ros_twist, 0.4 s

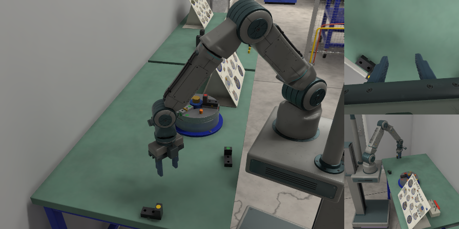R 392 370 942, 0 0 -100, -38 -93 1, 52. Base. Camera -47 1029 1679, 44 -71 -55, -86 -51 -4

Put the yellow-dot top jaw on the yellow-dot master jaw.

twist: {linear: {x: -0.022, y: 0.219, z: -0.045}, angular: {x: -0.01, y: -0.01, z: 1.23}}
gripper: {position: 0.052}
cmd_vel: {linear: {x: 0.000, y: 0.000}, angular: {z: 0.000}}
